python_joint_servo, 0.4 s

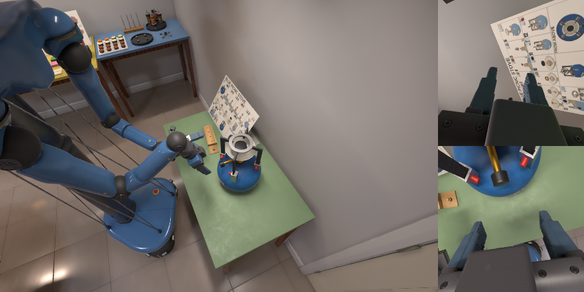R joints -18 14 114 -1 -105 5, 542 -70 266, 37 11 -92, 22 -98 -3, 80. L joints -30 -13 94 -97 -50 -19, 520 155 204, 94 33 0, -17 47 -86, 41. Torso joints 705. Base. Camera 607 -552 1046, 0 59 -80, 100 -6 -4
right.servo_j([-0.313, 0.247, 1.986, -0.014, -1.836, 0.094])
right.gripper.move(0.080)
left.servo_j([-0.532, -0.218, 1.644, -1.693, -0.880, -0.337])
left.gripper.move(0.041)
torso.move(0.705)
base.move(0.000, 0.000, 0.000)

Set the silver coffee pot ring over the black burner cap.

right.servo_j([-0.301, 0.154, 1.999, 0.008, -1.851, 0.064])
left.servo_j([-0.531, -0.218, 1.643, -1.693, -0.879, -0.337])
